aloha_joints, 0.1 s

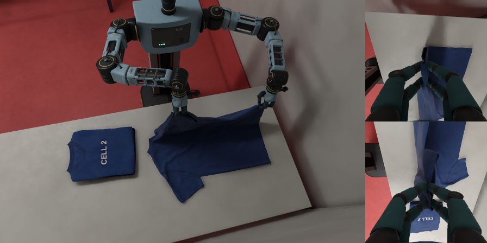R joints 104 21 -85 87 94 -97 66, 506 -42 311, 17 0 -99, 99 0 17, 0, tips 19 -6 132, 19 9 132, -19 14 130, -19 -2 130. L joints 86 71 -80 89 -94 88 19, 516 416 204, 14 -1 -99, 99 0 14, 0, tips 19 6 132, 19 -10 132, -19 -8 133, -19 7 132. Torso joints 710. Base. Camera 966 -187 1362, -36 13 -93, 22 97 5
[1.492, 1.234, -1.393, 1.561, -1.638, 1.540, 0.325, 0.00, 0.019, 0.006, 0.132, 0.019, -0.010, 0.132, -0.019, -0.008, 0.133, -0.019, 0.007, 0.132, 1.820, 0.368, -1.479, 1.515, 1.640, -1.693, 1.153, 0.00, 0.019, -0.006, 0.132, 0.019, 0.009, 0.132, -0.019, 0.014, 0.130, -0.019, -0.002, 0.130, 0.710, 0.000, 0.000, 0.000]

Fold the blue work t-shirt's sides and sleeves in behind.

[1.529, 1.229, -1.363, 1.560, -1.643, 1.559, 0.327, 0.00, 0.018, -0.021, 0.114, 0.019, 0.030, 0.103, -0.019, 0.031, 0.103, -0.019, -0.030, 0.104, 1.872, 0.347, -1.446, 1.473, 1.655, -1.739, 1.138, 0.00, 0.019, 0.022, 0.114, 0.019, -0.029, 0.104, -0.019, -0.019, 0.109, -0.019, 0.031, 0.105, 0.710, 0.000, 0.000, 0.000]
